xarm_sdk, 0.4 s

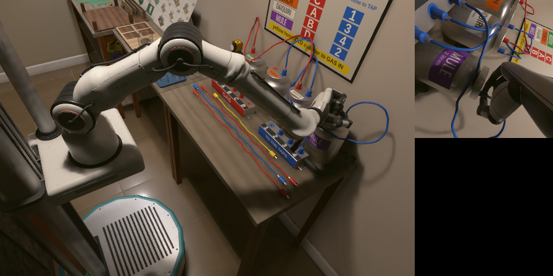R 888 -323 223, 85 -45 -26, 46 89 -1, 2, tips 23 50 154, 26 81 157, 9 64 89, -15 61 79, -31 60 72. Base. Camera 69 -696 866, 36 59 -72, 87 -50 2
arm.set_servo_cartesian([888.5, -322.5, 223.3, -177.5, 74.6, 154.8])
arm.set_gripper_position(9)
arm.move_thumb(23.4, 49.9, 153.6)
arm.move_index(25.6, 81.2, 156.8)
arm.move_middle(9.1, 64.3, 89.1)
arm.move_ring(-14.8, 61.2, 79.2)
arm.move_little(-31.5, 59.7, 72.1)
base.move(0.0, 0.0, 0.0)

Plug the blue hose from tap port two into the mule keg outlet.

arm.set_servo_cartesian([887.3, -321.7, 223.9, -177.0, 74.2, 155.1])
arm.set_gripper_position(13)
arm.move_thumb(23.6, 48.7, 153.8)
arm.move_index(25.6, 82.3, 156.9)
arm.move_middle(9.1, 64.3, 89.2)
arm.move_ring(-14.3, 62.0, 78.3)
arm.move_little(-30.7, 59.7, 72.4)
base.move(0.0, -0.1, 0.0)
